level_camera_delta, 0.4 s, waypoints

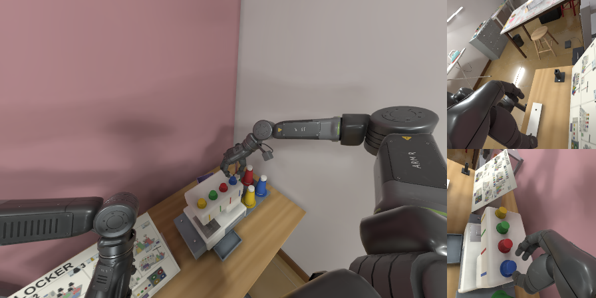R 42 477 413, 0 100 0, -100 0 -9, 26, tips 13 27 123, 25 68 125, 5 69 125, -10 42 57, -22 42 51. L -246 492 49, 0 100 -1, 15 1 99, 74, tips 15 -2 125, 24 -91 126, 6 -91 126, -10 -40 66, -22 -40 59. Base. Camera 780, 0 64 77, 100 0 0

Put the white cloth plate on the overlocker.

R499489500500500500508t502495501i499503501m501503501r500498506l501498504 L517582459500465500501t500500500i500500500m500500500r500500500l501500499 B500500500
